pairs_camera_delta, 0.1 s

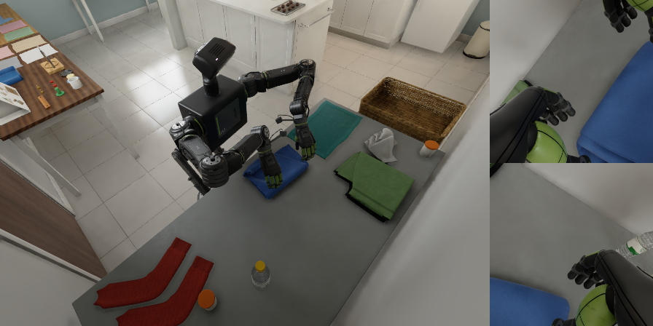R 131 70 1113, 7 64 77, 39 69 -61, 60, tips 15 9 124, 21 84 125, 4 84 125, -13 84 122, -28 87 109. L 272 -48 1198, 7 63 77, -30 -72 62, 59, tips 15 -10 125, 21 -84 125, 4 -84 125, -13 -85 121, -28 -87 109. Base. Camera 1822, -6 -63 -78

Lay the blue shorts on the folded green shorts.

R: position x=+0 y=+1 z=+2 rotation rx=+0.4 ry=+0.5 rz=+0.2 grip=-1 thumb thumb_x=+0 thumb_y=+0 thumb_z=+0 index index_x=+0 index_y=+0 index_z=+0 middle middle_x=+0 middle_y=+0 middle_z=+0 ring ring_x=+0 ring_y=+0 ring_z=+0 little little_x=+0 little_y=-1 little_z=+0 | L: position x=-1 y=+2 z=+0 thumb thumb_x=+0 thumb_y=+0 thumb_z=+0 index index_x=-1 index_y=+0 index_z=+0 middle middle_x=+0 middle_y=+0 middle_z=+0 little little_x=+0 little_y=+1 little_z=+0 | base forward=+0 left=+0 turn_left=+0.0
